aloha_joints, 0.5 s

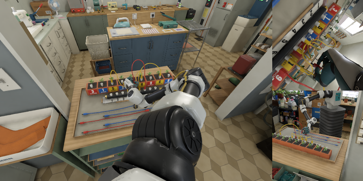R joints -47 71 98 -33 -64 41, 291 -666 155, -6 -98 -16, 99 -4 -16, 2, tips 17 34 106, 19 57 108, 7 45 63, -11 43 55, -22 42 50. Torso joints 438. Base. Head -66 45. Camera 22 -81 704, 28 -64 -71, -92 -40 0
[-0.820, 1.246, 1.709, -0.573, -1.121, 0.712, 0.02, 0.017, 0.034, 0.106, 0.019, 0.057, 0.108, 0.007, 0.045, 0.063, -0.011, 0.043, 0.055, -0.022, 0.042, 0.050, 0.438, 0.000, 0.000, 0.000, -1.157, 0.785]

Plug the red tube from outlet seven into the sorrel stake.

[-0.511, 1.083, 1.400, -0.745, -0.773, 0.723, 0.00, 0.019, 0.047, 0.099, 0.022, 0.043, 0.099, 0.007, 0.045, 0.063, -0.010, 0.043, 0.056, -0.022, 0.043, 0.050, 0.438, 0.000, 0.000, 0.000, -1.156, 0.785]
